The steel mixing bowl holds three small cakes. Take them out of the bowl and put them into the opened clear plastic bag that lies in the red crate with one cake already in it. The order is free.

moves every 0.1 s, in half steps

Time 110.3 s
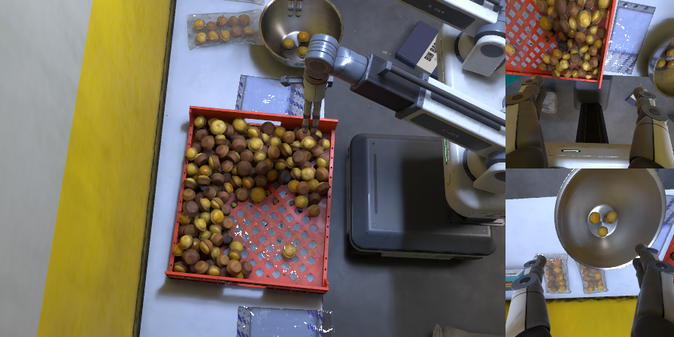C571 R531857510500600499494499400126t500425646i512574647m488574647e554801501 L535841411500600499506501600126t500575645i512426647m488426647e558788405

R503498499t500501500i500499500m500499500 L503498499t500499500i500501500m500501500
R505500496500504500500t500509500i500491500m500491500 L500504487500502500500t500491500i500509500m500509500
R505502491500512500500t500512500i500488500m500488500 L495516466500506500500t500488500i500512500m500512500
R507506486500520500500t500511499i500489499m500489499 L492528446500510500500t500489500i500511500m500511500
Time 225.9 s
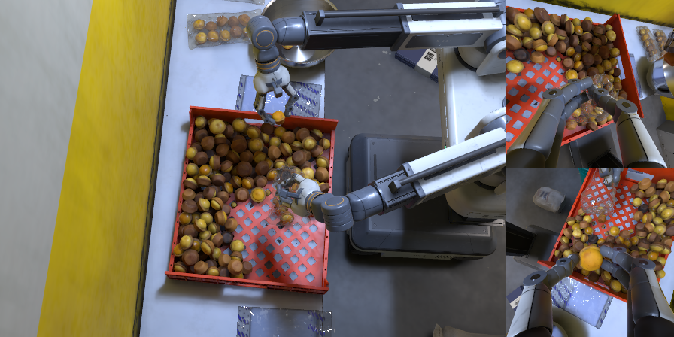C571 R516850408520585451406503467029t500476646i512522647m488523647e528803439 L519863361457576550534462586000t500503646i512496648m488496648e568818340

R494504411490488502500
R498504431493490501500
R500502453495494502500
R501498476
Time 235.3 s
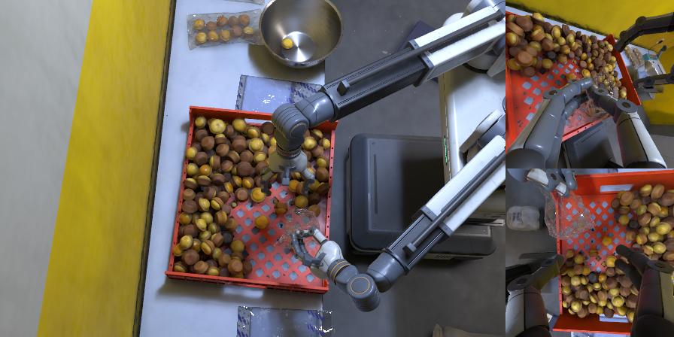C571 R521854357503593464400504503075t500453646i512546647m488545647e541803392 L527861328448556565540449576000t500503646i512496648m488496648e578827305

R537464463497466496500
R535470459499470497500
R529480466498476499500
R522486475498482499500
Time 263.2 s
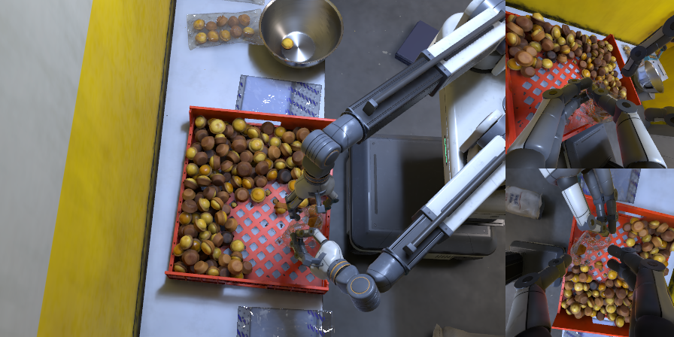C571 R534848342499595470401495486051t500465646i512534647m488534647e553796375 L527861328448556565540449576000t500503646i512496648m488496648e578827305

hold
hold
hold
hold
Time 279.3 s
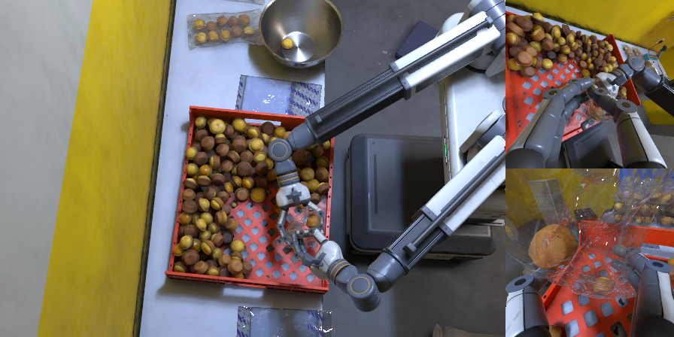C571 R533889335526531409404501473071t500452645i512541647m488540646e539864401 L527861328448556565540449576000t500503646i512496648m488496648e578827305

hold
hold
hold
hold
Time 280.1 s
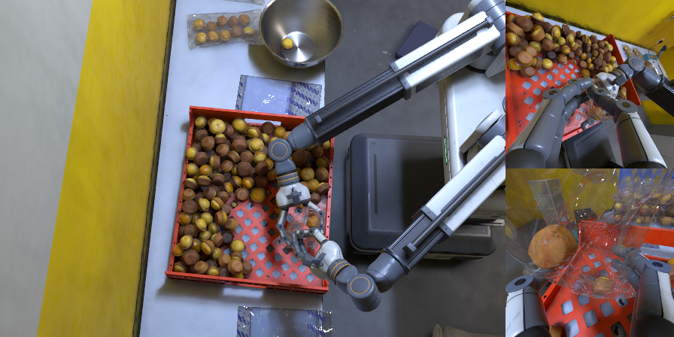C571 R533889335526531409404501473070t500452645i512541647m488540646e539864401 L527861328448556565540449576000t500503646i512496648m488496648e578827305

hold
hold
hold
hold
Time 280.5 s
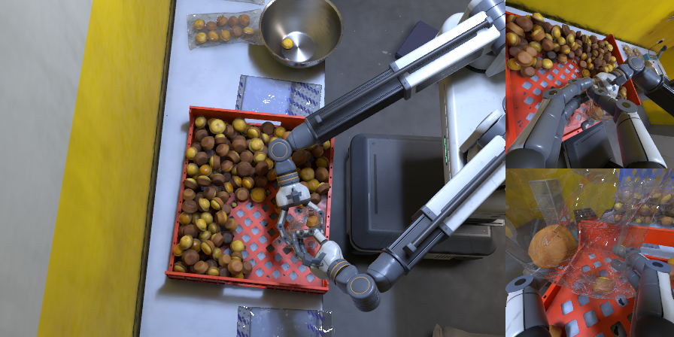C571 R533889335526531409404501473070t500452645i512541647m488540646e539864401 L527861328448556565540449576000t500503646i512496648m488496648e578827305

hold
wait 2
R501498503t500502500i500498500m500498500
R500498504t500504500i500497500m500497500
R501498507i500497500m500497500
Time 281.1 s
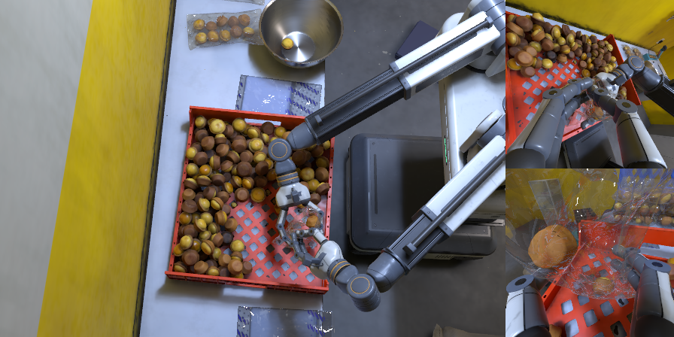C571 R533889335526531409404501473068t500454645i512540647m488539646e539864401 L527861328448556565540449576000t500503646i512496648m488496648e578827305

Rt500504500i500497500m500497500
R502500505t500503500i500496500m500497500
R500500504t500503500m500497500
R499500506t500503500i500496500m500496500
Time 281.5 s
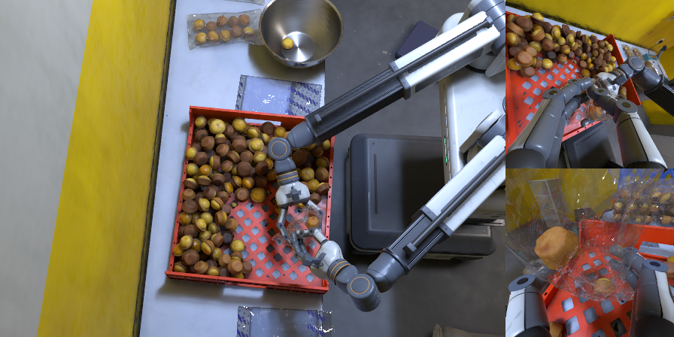C571 R533890336526531409404501473061t500457645i512536647m488536647e539864402 L527861328448556565540449576000t500503646i512496648m488496648e578827305

R501498507
R501498507
Rt500502500i500498500m500498500
R500500504
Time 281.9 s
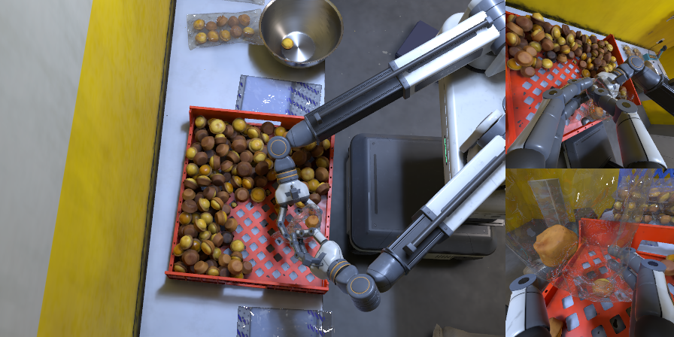C571 R532890337526531409404501473057t500459645i512534647m488533647e539864403 L527861328448556565540449576000t500503646i512496648m488496648e578827305

R502500505t500501500
hold
R501498503
hold
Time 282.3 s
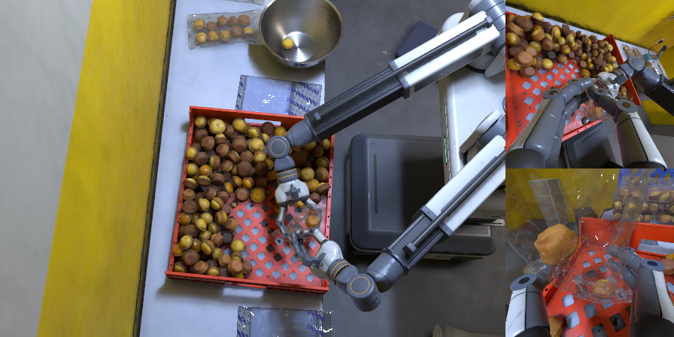C571 R532890337526531409404501473055t500460645i512533647m488533647e539865404 L527861328448556565540449576000t500503646i512496648m488496648e578827305

hold
hold
hold
hold
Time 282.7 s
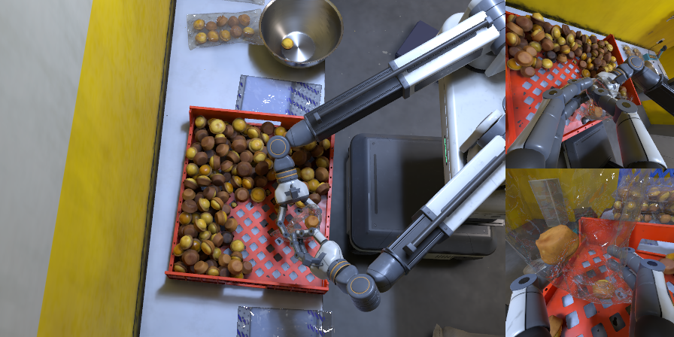C571 R532890337526531409404501473055t500460645i512533647m488533647e539865404 L527861328448556565540449576000t500503646i512496648m488496648e578827305

hold
hold
hold
hold
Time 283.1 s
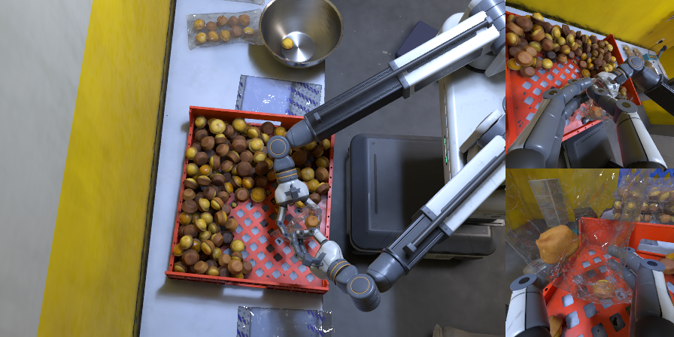C571 R532890337526531409404501473055t500460645i512533647m488533647e539865404 L527861328448556565540449576000t500503646i512496648m488496648e578827305

hold
hold
hold
hold
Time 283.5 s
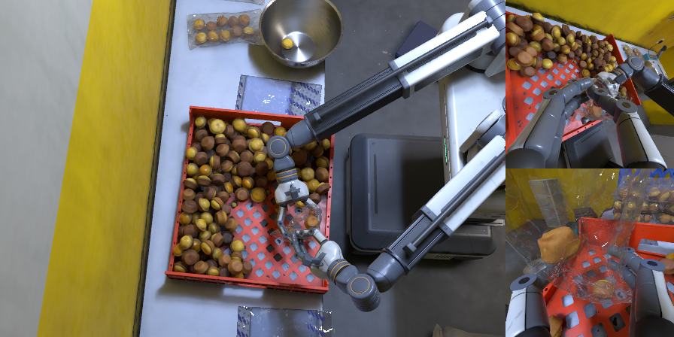C571 R532890337526531409404501473055t500460645i512533647m488533647e539865404 L527861328448556565540449576000t500503646i512496648m488496648e578827305

hold
hold
hold
hold
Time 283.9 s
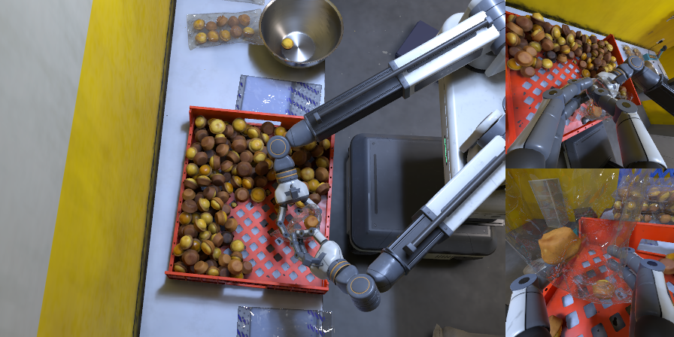C571 R532890337526531409404501473055t500460645i512533647m488533647e539865404 L527861328448556565540449576000t500503646i512496648m488496648e578827305

hold
hold
hold
hold
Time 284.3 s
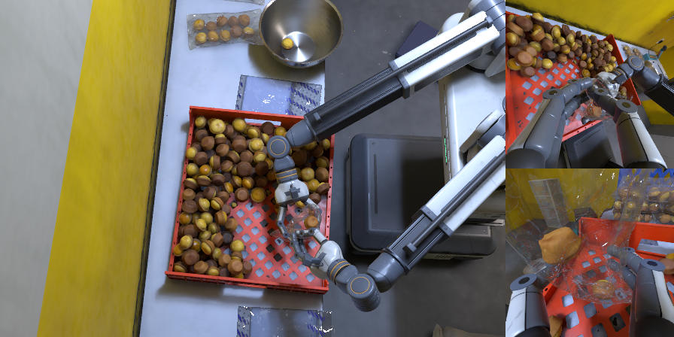C571 R532890337526531409404501473055t500460645i512533647m488532647e539865404 L527861328448556565540449576000t500503646i512496648m488496648e578827305

hold
hold
hold
hold
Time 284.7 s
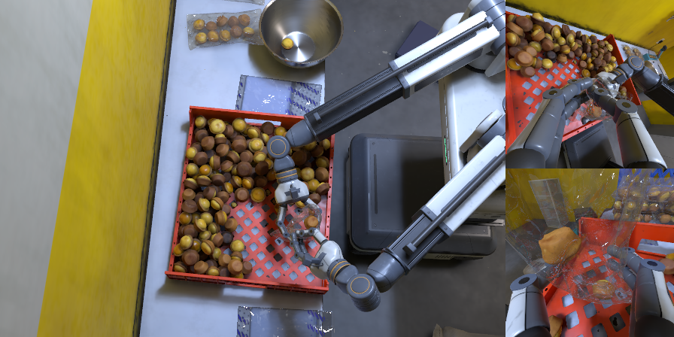C571 R532890337526531409404501473055t500460645i512533647m488532647e539865404 L527861328448556565540449576000t500503646i512496648m488496648e578827305

hold
hold
hold
hold
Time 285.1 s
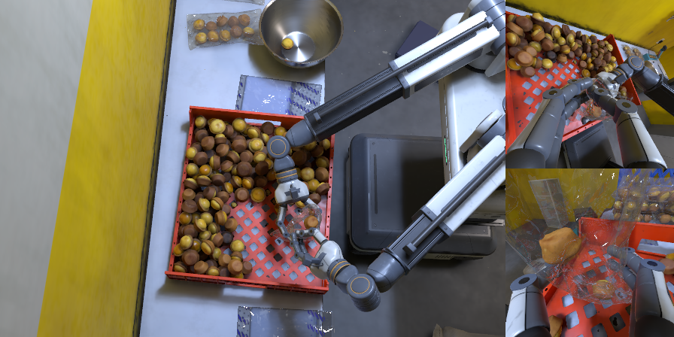C571 R532890337526531409404501473055t500460645i512533647m488532647e539865404 L527861328448556565540449576000t500503646i512496648m488496648e578827305

hold
hold
hold
hold
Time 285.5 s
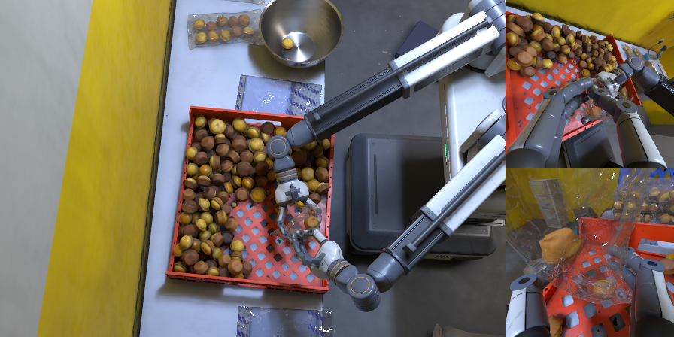C571 R532890337526531409404501473055t500460645i512533647m488532647e539865404 L527861328448556565540449576000t500503646i512496648m488496648e578827305

hold
hold
hold
hold
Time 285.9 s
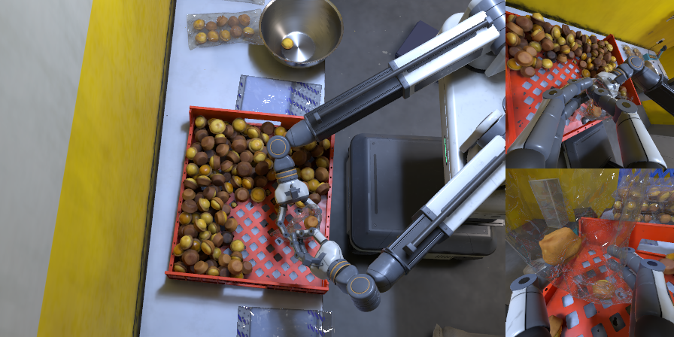C571 R532890337526531409404501473055t500460645i512533647m488532647e539865404 L527861328448556565540449576000t500503646i512496648m488496648e578827305

hold
hold
hold
hold
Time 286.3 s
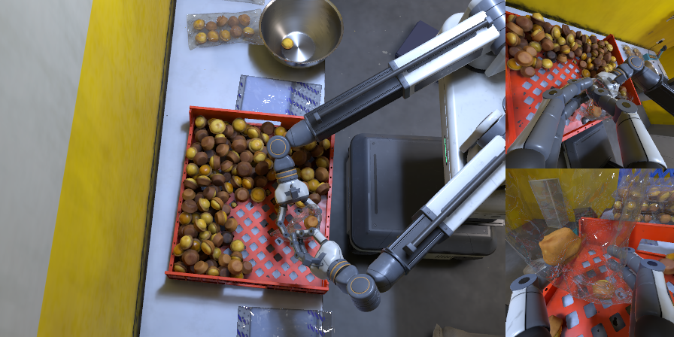C571 R532890337526531409404501473055t500460645i512533647m488532647e539865404 L527861328448556565540449576000t500503646i512496648m488496648e578827305

hold
hold
hold
hold
hold
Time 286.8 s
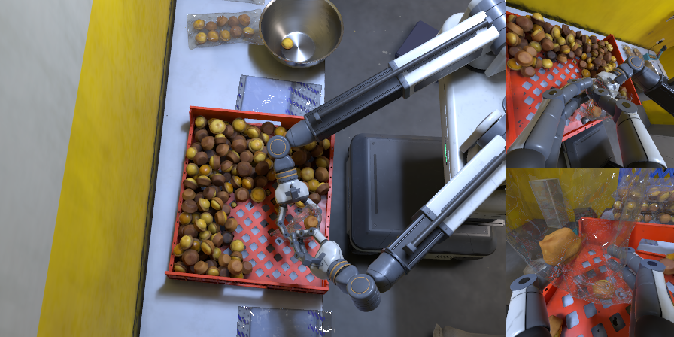C571 R532890337526531409404501473055t500460645i512533647m488532647e539865404 L527861328448556565540449576000t500503646i512496648m488496648e578827305

hold
hold
hold
hold
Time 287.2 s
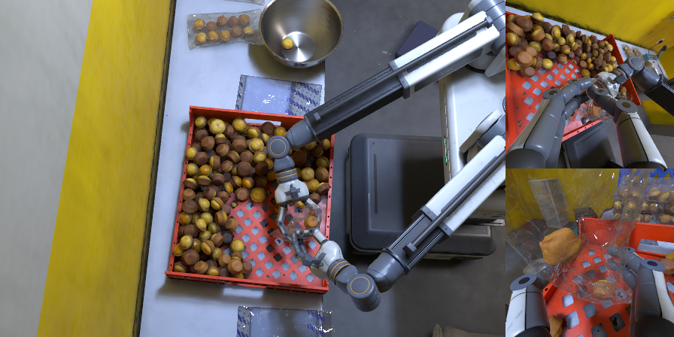C571 R532890337526531409404501473055t500460645i512533647m488532647e539865404 L527861328448556565540449576000t500503646i512496648m488496648e578827305

hold
hold
hold
hold
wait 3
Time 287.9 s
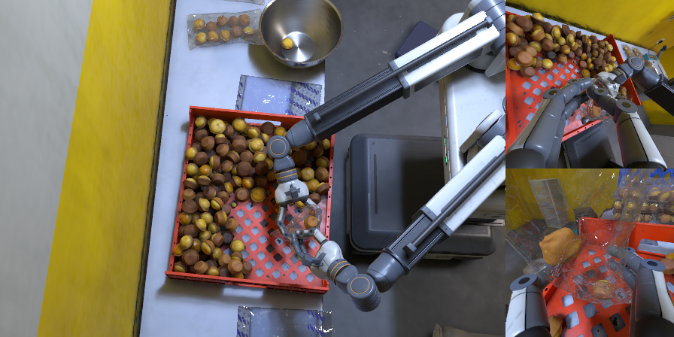C571 R532890337526531409404501473055t500460645i512533647m488532647e539865404 L527861328448556565540449576000t500503646i512496648m488496648e578827305

hold
Rt500499500i500501500m500501500
Rt500490502i500512502m500511502
Rt500479501i500526501m500526501
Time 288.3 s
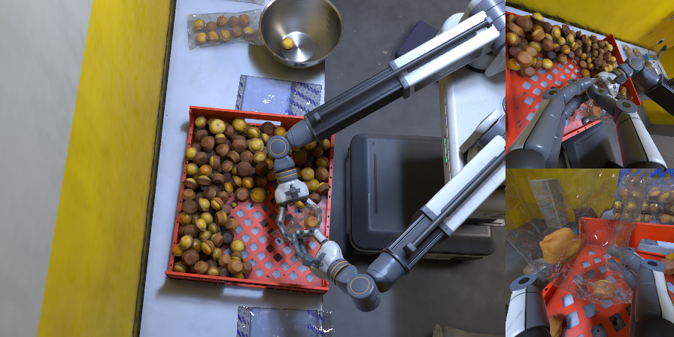C571 R532890337526531409404501473061t500457646i512536647m488535647e539865404 L527861328448556565540449576000t500503646i512496648m488496648e578827305

Rt500477499i500528499m500529499
Rt500483499i500521498m500522498
Rt500491499
hold
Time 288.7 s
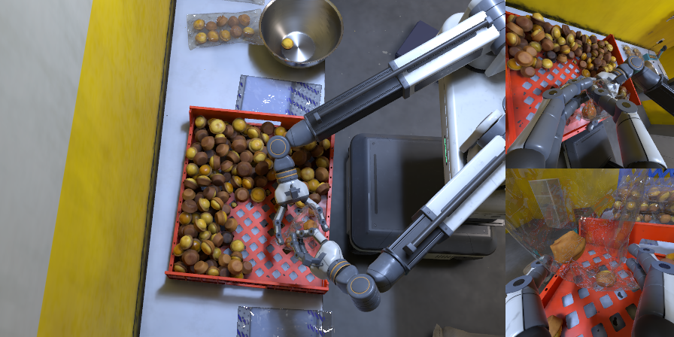C571 R532890337526531409404501473113t500434646i512564647m488564647e539865404 L527861328448556565540449576000t500503646i512496648m488496648e578827305

hold
hold
hold
hold
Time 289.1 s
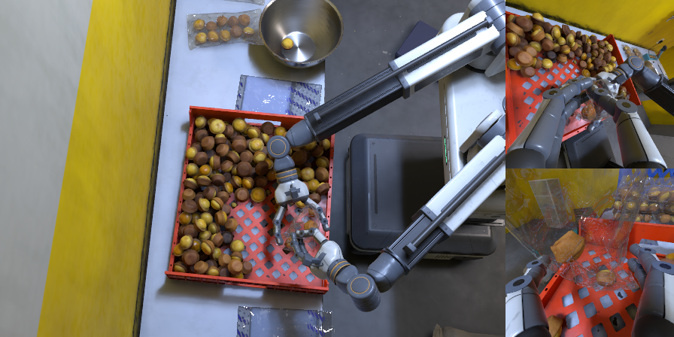C571 R532890337526531409404501473115t500433646i512565647m488566647e539865404 L527861328448556565540449576000t500503646i512496648m488496648e578827305

hold
hold
hold
hold
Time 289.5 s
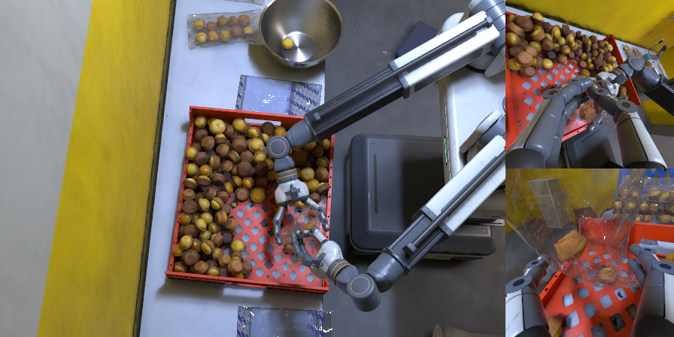C571 R532890337526531409404501473116t500432646i512565647m488566647e539865404 L527861328448556565540449576000t500503646i512496648m488496648e578827305

hold
hold
hold
hold
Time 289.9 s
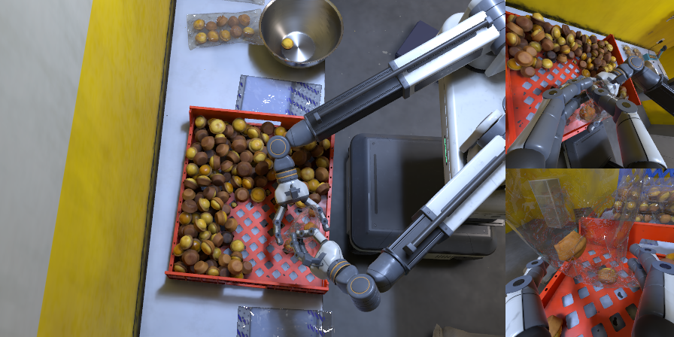C571 R532890337526531409404501473116t500432646i512565647m488566647e539865404 L527861328448556565540449576000t500503646i512496648m488496648e578827305

hold
hold
hold
hold
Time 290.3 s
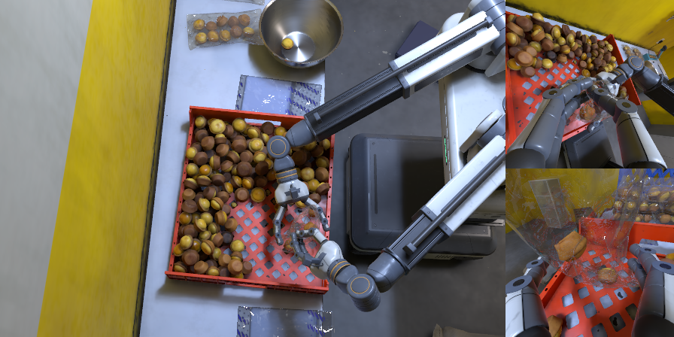C571 R532890337526531409404501473116t500432646i512565647m488566647e539865404 L527861328448556565540449576000t500503646i512496648m488496648e578827305

hold
R501494507
R496486525
R490476545
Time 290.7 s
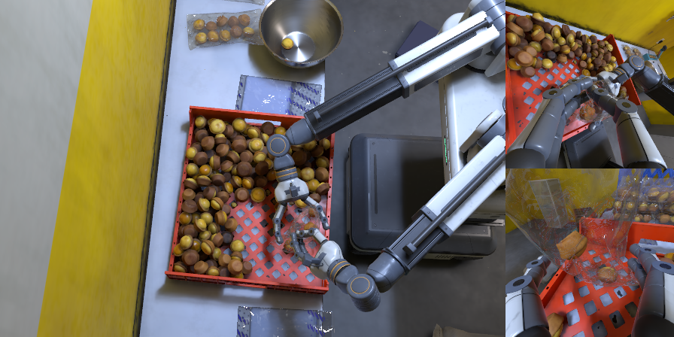C571 R532889339526531409404501473116t500432646i512565647m488566647e538864405 L527861328448556565540449576000t500503646i512496648m488496648e578827305

R483466563
R482456569504500502500
R484444561512500504500
R491436547521500507500
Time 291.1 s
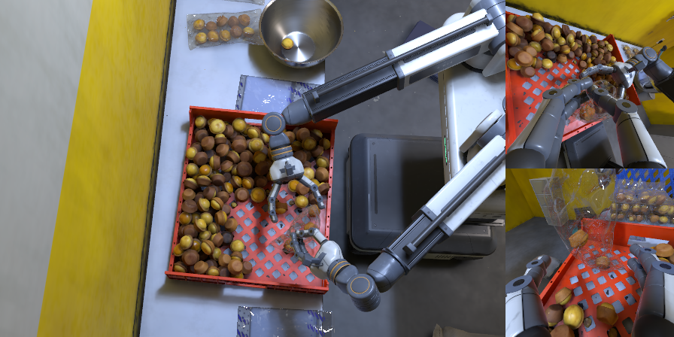C571 R528881352525535410404500473116t500432646i512565647m488566647e536855416 L527861328448556565540449576000t500503646i512496648m488496648e578827305

R496432529529500509500
R498432517533502510500
R500432509535502511500
R503436504535500511500
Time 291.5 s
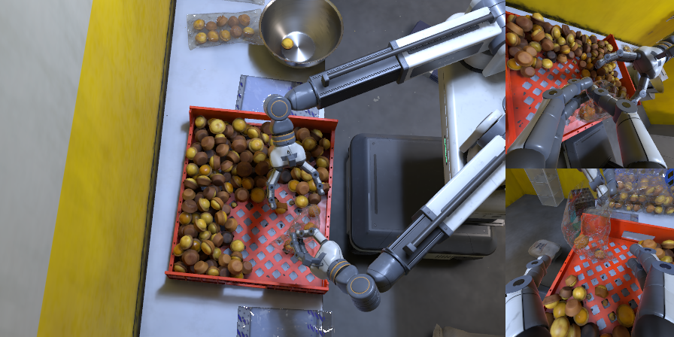C571 R527868357521556420403499474116t500432646i512565647m488566647e538833415 L527861328448556565540449576000t500503646i512496648m488496648e578827305

R506440497536500510500
R507444490536500510500
R509448482535500511500
R512454477533500510500
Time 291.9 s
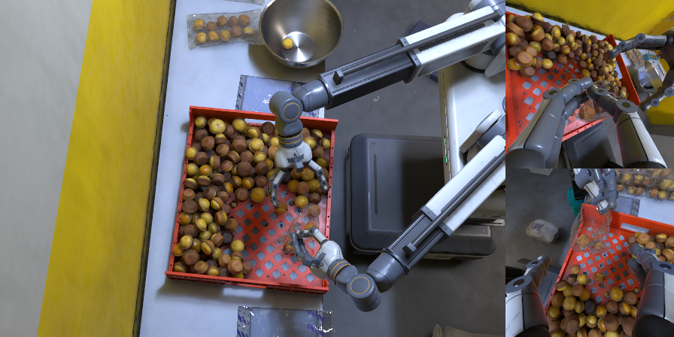C571 R528858356517574435403499474116t500432646i512565647m488566647e541813404 L527861328448556565540449576000t500503646i512496648m488496648e578827305

R513456471533502510500
R513460471533502510500
R512466472529500509500
R509474478521500507500
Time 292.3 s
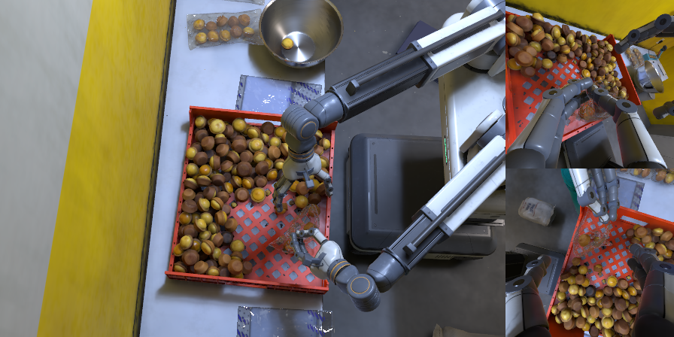C571 R530850351510589455403498475116t500432646i512565647m488566647e546800389 L527861328448556565540449576000t500503646i512496648m488496648e578827305

hold
R503494499
R501496503500500500500
hold
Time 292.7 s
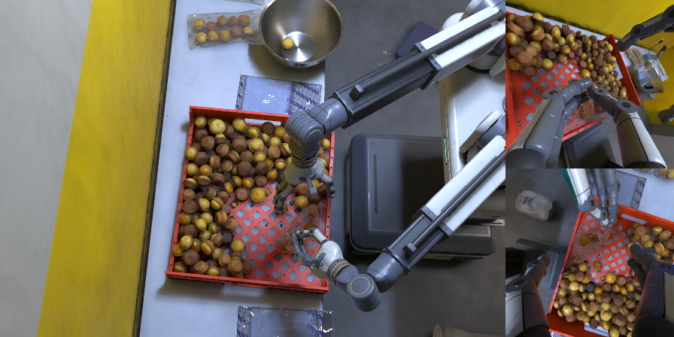C571 R531848349508592461403498475116t500432646i512565647m488566647e546798386 L527861328448556565540449576000t500503646i512496648m488496648e578827305

hold
hold
hold
hold
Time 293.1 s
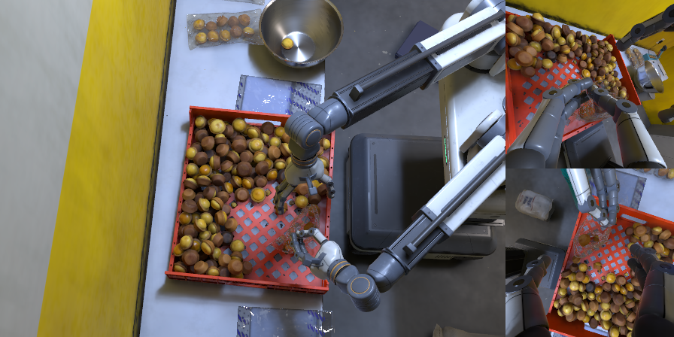C571 R531848348508592461403498475116t500432646i512565647m488566647e546798386 L528861328448556565540449576000t500503646i512496648m488496648e578827305

hold
hold
hold
hold
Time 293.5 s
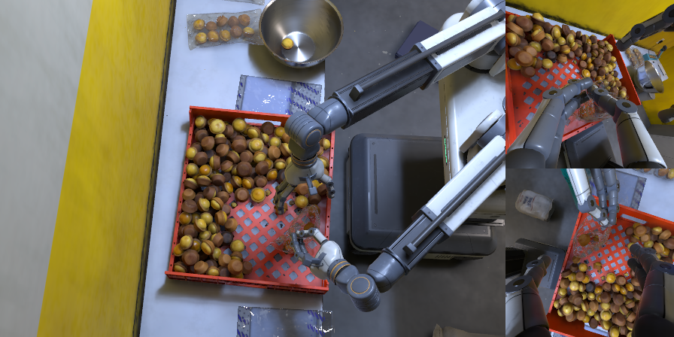C571 R531848348508592461403498475116t500432646i512565647m488566647e546798386 L527861328448556565540449576000t500503646i512496648m488496648e578827305

hold
R503498504500488504500t500506500i500495500m500495500
R503500504498476508500t500513500i500488500m500488500
R500500504499470511500t500512500i500488500m500488500
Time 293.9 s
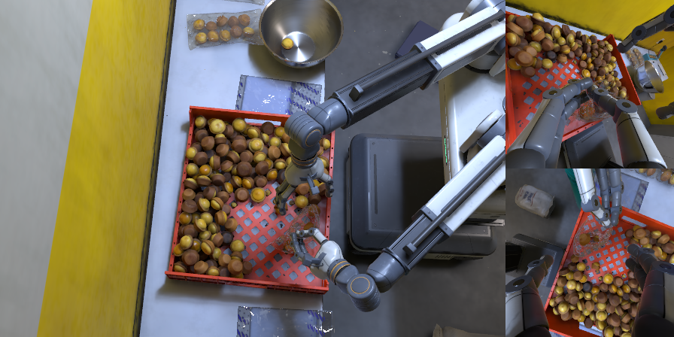C571 R531848349509592462406495467104t500439646i512560647m488560647e546798386 L527861328448556565540449576000t500503646i512496648m488496648e578827305

R500498504498466512500t500508500i500489500m500488500
R500498504498464512500t500504500i500495500m500495500
R500498504498464512500t500504500i500495500m500495500
R500498504498466512500t500506500i500495500m500496500
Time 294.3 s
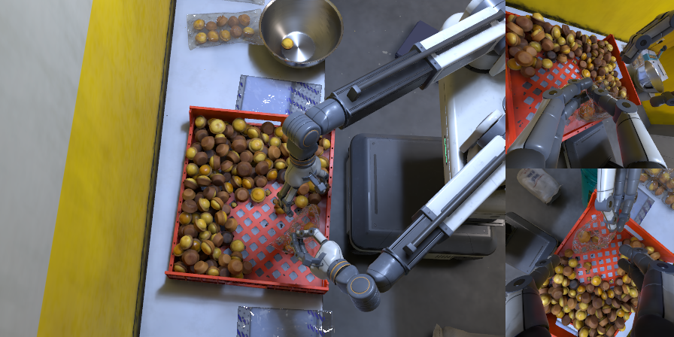C571 R531848349510592463418486444085t500447646i512550647m488550647e545798385 L527861328448556565540449576000t500503646i512496648m488496648e578827305

R500498504498466512500t500498500i500498500m500497500
R500498504498466512500t500499500i500496500m500496500
R501500503498464512500t500503500i500499500m500498500
R503500504498464512500t500502500m500499500
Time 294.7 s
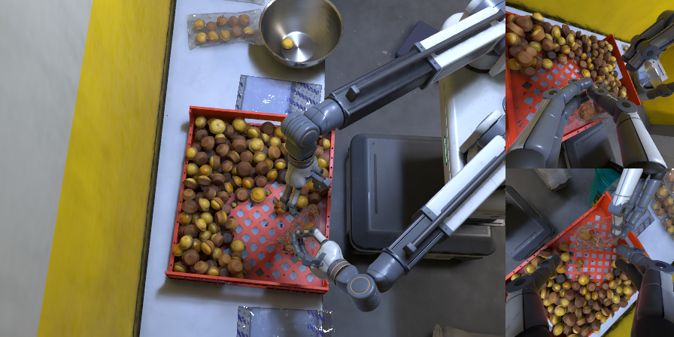C571 R530849350511593464434479428081t500448646i512546647m488546647e544798385 L527861328448556565540449576000t500503646i512496648m488496648e578827305

R502500505498466512500t500504500i500497500m500497500
R502498505498466512500i500499500m500501500
R500500504499464511500t500503500i500498500m500498500
R501500503499464511500t500501500i500501500m500501500
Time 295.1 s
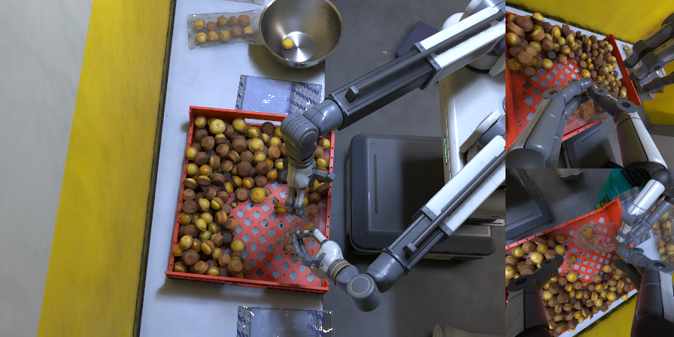C571 R530849350512593466460473412075t500452646i512545647m488545647e544798385 L527861328448556565540449576000t500503646i512496648m488496648e578827305

R501500503498466512500
R501500503498466512500
R500500504498466512500
R500500504498464512500
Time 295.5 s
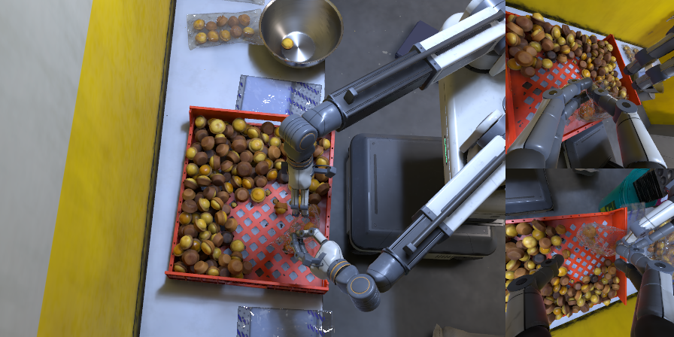C571 R530850351512594468486469406075t500453646i512545647m488545647e543798384 L527861328448556565540449576000t500503646i512496648m488496648e578827305

R503502504498464512500
R501504503498466512500
R501504503498466512500
R502510501498468512500
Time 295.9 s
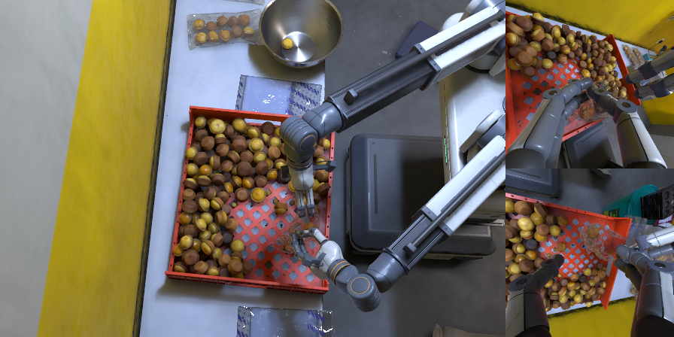C571 R530851351511594469514468406075t500453646i512545647m488545647e543799384 L527861328448556565540449576000t500503646i512496648m488496648e578827305

R503518499499472511500
R505522496499484506500
R505522496499494502500
R504514497
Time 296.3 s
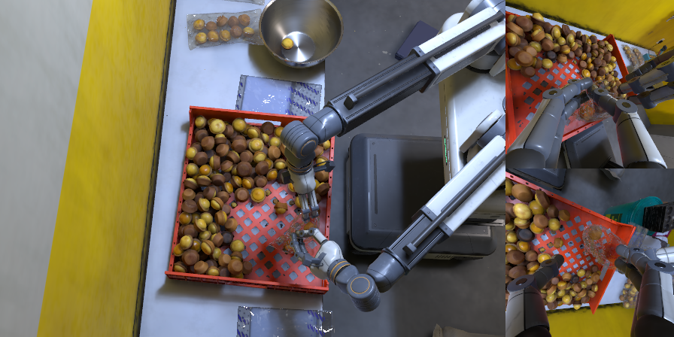C571 R530856350511595470528468409075t500453646i512545647m488545647e544803383 L527861328448556565540449576000t500503646i512496648m488496648e578827305

hold
hold
hold
hold
hold
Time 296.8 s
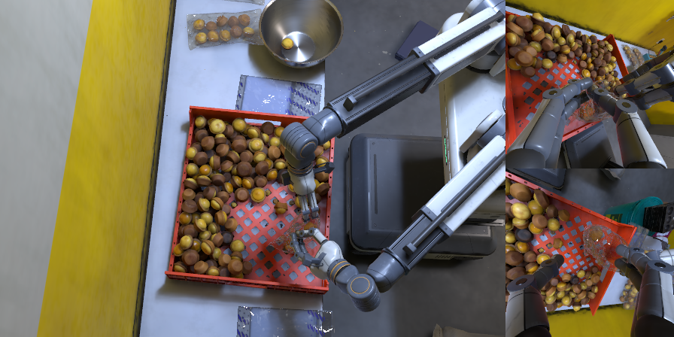C571 R530857350511595470528468409075t500453646i512545647m488545647e544804382 L527861328448556565540449576000t500503646i512496648m488496648e578827305

hold
hold
hold
hold
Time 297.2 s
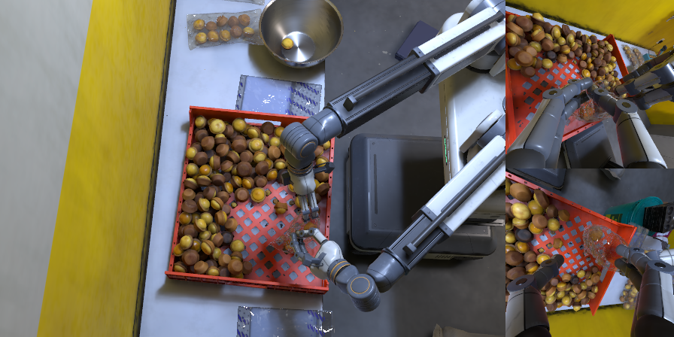C571 R530857350511595470528468409075t500453646i512545647m488545647e544804382 L527861328448556565540449576000t500503646i512496648m488496648e578827305

hold
hold
hold
hold
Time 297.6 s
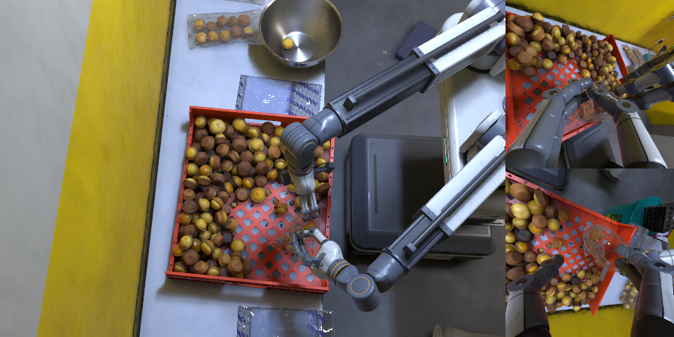C571 R530857350511595470528468409075t500453646i512545647m488545647e544804382 L527861328448556565540449576000t500503646i512496648m488496648e578827305

R501506498
R498516495
R498522495
R500524496500502500500
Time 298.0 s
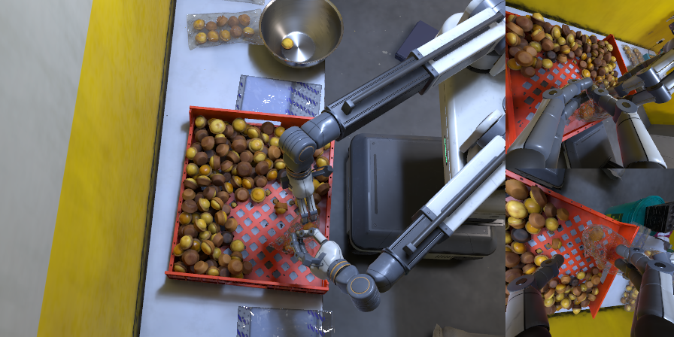C571 R530860349511595470528468409075t500453646i512545647m488545647e544806381 L527861328448556565540449576000t500503646i512496648m488496648e578827305

R500526500
R497524505
R494520515
R492514520
